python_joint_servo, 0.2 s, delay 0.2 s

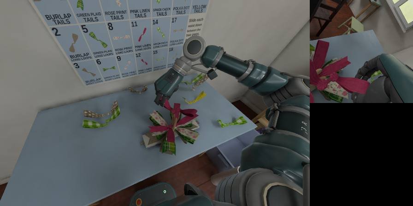R joints 88 67 -76 112 128 -81 -76, 414 -157 1063, 15 12 -98, -48 88 3, 24, tips 16 25 124, 24 63 126, 6 64 125, -10 43 56, -22 42 51. Torso joints 689. Base. Head -17 49. Camera 128 -28 1407, 63 -19 -75, -30 -96 0
arm.servo_j([1.539, 1.167, -1.324, 1.956, 2.236, -1.409, -1.328])
arm.gripper.move(0.024)
arm.move_thumb(0.016, 0.025, 0.124)
arm.move_index(0.024, 0.063, 0.126)
arm.move_middle(0.006, 0.064, 0.125)
arm.move_ring(-0.010, 0.043, 0.056)
arm.move_little(-0.022, 0.042, 0.051)
torso.move(0.689)
base.move(0.000, 0.000, 0.000)
head.move(-0.301, 0.850)

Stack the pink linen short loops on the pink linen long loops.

arm.servo_j([1.538, 1.175, -1.324, 2.010, 2.219, -1.396, -1.295])
arm.gripper.move(0.009)
arm.move_thumb(0.019, 0.054, 0.114)
arm.move_index(0.021, 0.046, 0.120)
arm.move_middle(0.005, 0.052, 0.120)
arm.move_ring(-0.010, 0.044, 0.056)
